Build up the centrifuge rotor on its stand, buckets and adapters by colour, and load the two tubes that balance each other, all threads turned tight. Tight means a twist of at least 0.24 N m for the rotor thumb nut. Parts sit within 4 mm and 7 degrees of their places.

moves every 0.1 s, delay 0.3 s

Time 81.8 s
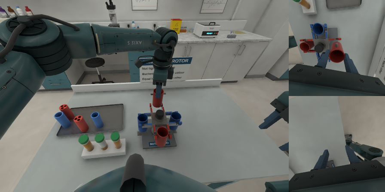C543 R592576287500600500507500400053e634543227 L516580339500600500520500598045e451519302

L500530500
L500521500
L500512500
L500505500
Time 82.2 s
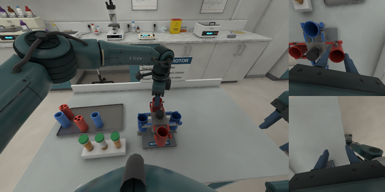C543 R592576287500600500507500400053e634543228 L516594339500600500520500598045e451525304

L500501500500500500510
L500500500500500500508
hold
hold
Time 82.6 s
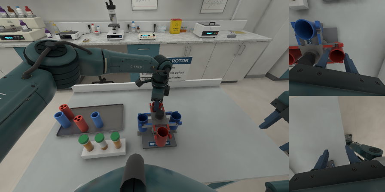C543 R592576287500600500507500400053e634543228 L516601339500600500520500598045e451529304

hold
hold
L500490500
L499481500500500500497
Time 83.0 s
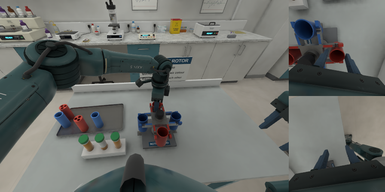C543 R592576287500600500507500400053e634543228 L516602339500600500520500598053e452529304

L493480499
L483487498
L464495496
L447501494
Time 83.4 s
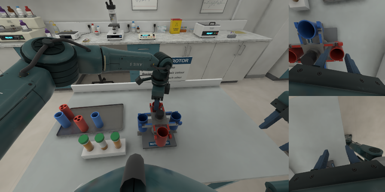C543 R592576287500600500507500400053e634543228 L516598339500600500520500598050e451527304

L437505493e442491493
L434507492e443493489
L434510492e443496484
L433511492
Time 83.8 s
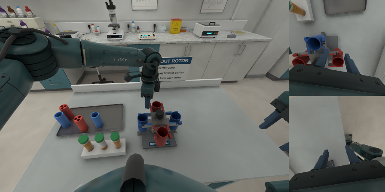C543 R592576287500600500507500400053e634543227 L502595338500600501520499598050e437523304

L433511492
L435510492
L436508492
L440506493
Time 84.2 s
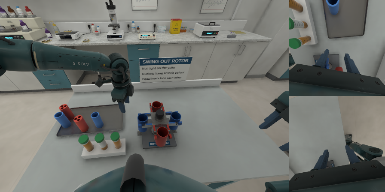C543 R592576287500600500507500400053e634543227 L474599335500600501520499598050e413521297

L456504494
L473503496e485500486
L488501499
hold
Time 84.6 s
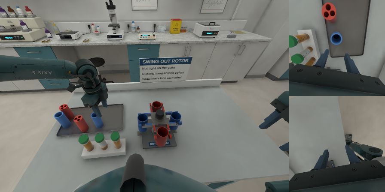C543 R592576287500600500507500400053e634543228 L448602332500600501520499598050e393524285

hold
hold
hold
L500505501
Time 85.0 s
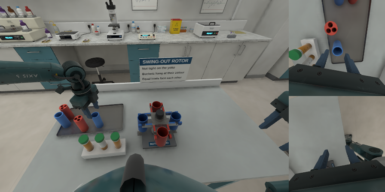C543 R592576287500600500507500400053e634543228 L440603331500600500520500598050e388524281

L499511502
L499514501
L500513501
L500510500
L500507500
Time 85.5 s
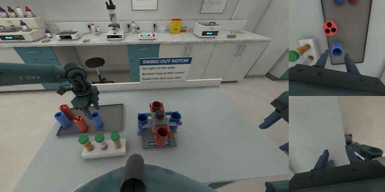C543 R592576287500600500507500400053e634543228 L440606331500600500520500598050e389525282

hold
L500501500
hold
hold
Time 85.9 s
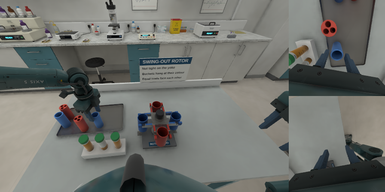C543 R592576287500600500507500400053e634543228 L440609331500600500520500598050e389527283

L500500500499500500482
hold
hold
hold
hold
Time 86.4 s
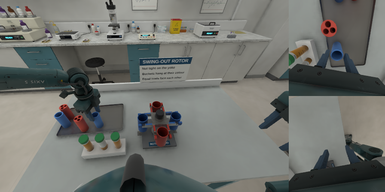C543 R592576287500600500507500400053e634543228 L440609331500600500520500598041e389527283

L500500500500500500493
L500494500500500500504
L500483500
L500468500
L500455500
L503447500e500476491
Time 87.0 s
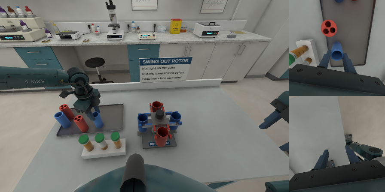C543 R592576287500600500507500400053e634543227 L440609331500600500520500598038e389527283

L507445499e503475493
L520445498e511475500
L539446497e523473509
L555455496500500500500e534474516
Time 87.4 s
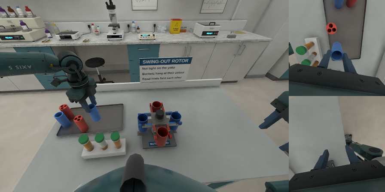C543 R592576287500600500507500400053e634543228 L441592331500600500520500598038e388520280

L563469495e540478520
L566484494e544484522
L566494494e548489522
L566500494e550494520
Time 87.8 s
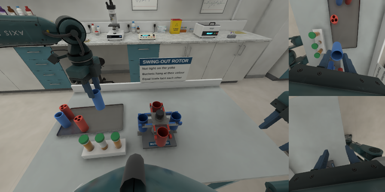C543 R592576287500600500507500400053e634543228 L452572330500600500520500598038e397509283

L567501494e553496518
L567500494
L566500494
L566500494
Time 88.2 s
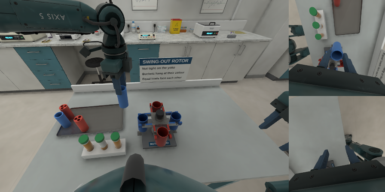C543 R592576287500600500507500400053e634543228 L482566327499600500520501598038e417504292

L567500494
L564503495
L557509495
L542516497
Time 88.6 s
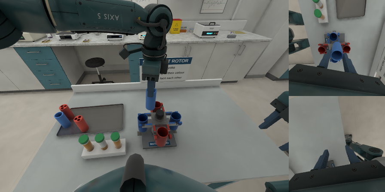C543 R592576287500600500507500400053e634543228 L507566325500600499520501598038e441504297

L523522499e523511498
L507519501
hold
L500502500
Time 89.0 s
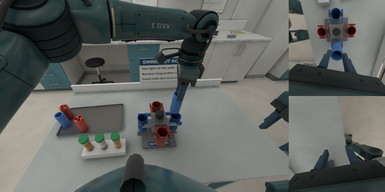C543 R592576287500600500507500400053e634543228 L534570322500600499520501598038e464510296

L500500500
hold
hold
hold
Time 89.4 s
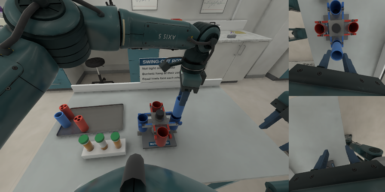C543 R592576287500600500507500400053e634543228 L536575322500600500520500598038e466511296

hold
L500501500
L499502501
L499504501
L499505501
L500506500
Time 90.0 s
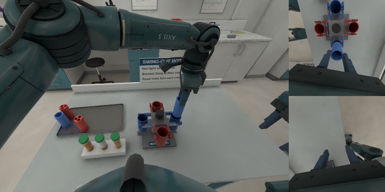C543 R592576287500600500507500400053e634543228 L536575322500600500520500598038e466511296

L500506500
L500506499
L500504499
L500502500
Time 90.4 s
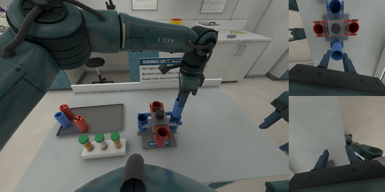C543 R592576287500600500507500400053e634543228 L536577322500600500520500598038e466512297

hold
hold
hold
L500508500
